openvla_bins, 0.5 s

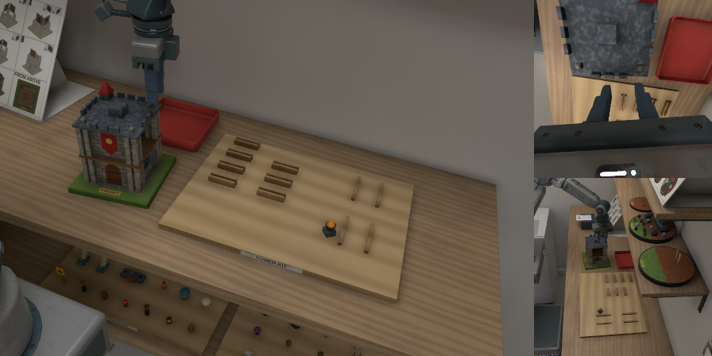R -214 -165 932, -10 77 63, 7 -63 78, 32. Camera 685, 9 -77 -63

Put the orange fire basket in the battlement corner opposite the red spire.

209 180 122 130 111 114 74
